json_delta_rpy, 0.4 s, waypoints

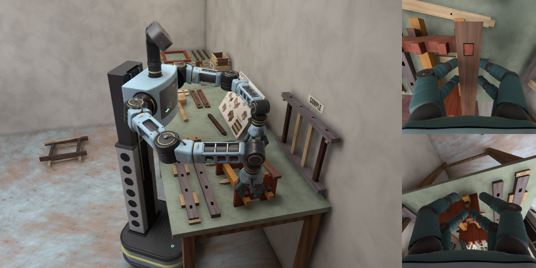R 583 -324 194, -6 21 -98, -96 -29 0, 35, tips 18 -25 131, 19 25 131, -19 8 131, -19 -8 131. L 544 30 154, -2 -2 -100, 80 60 -2, 31, tips 19 23 130, 19 -24 130, -19 -24 131, -19 23 130. Base. Camera 702 -1229 1010, -28 80 -53, 95 33 0

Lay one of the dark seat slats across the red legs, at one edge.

{"right": {"position": {"x": 0.2, "y": 0.9, "z": 0.3}, "rotation": {"roll": -0.4, "pitch": 0.3, "yaw": 0.1}, "index": {"index_x": 0.0, "index_y": 0.3, "index_z": 0.0}, "middle": {"middle_x": 0.0, "middle_y": 0.6, "middle_z": -0.2}, "ring": {"ring_x": 0.0, "ring_y": 0.5, "ring_z": 0.5}}, "left": {"position": {"x": -2.9, "y": 4.3, "z": 34.7}, "rotation": {"roll": -0.2, "pitch": 0.1, "yaw": -0.1}, "grip": 0.46, "thumb": {"thumb_x": 0.0, "thumb_y": 11.5, "thumb_z": 0.1}, "index": {"index_x": 0.0, "index_y": -10.8, "index_z": 0.1}, "middle": {"middle_x": 0.0, "middle_y": -10.3, "middle_z": 0.2}, "ring": {"ring_x": 0.0, "ring_y": 11.5, "ring_z": 0.1}}, "base": {"forward": 0.0, "left": 0.1, "turn_left": 0.0}}
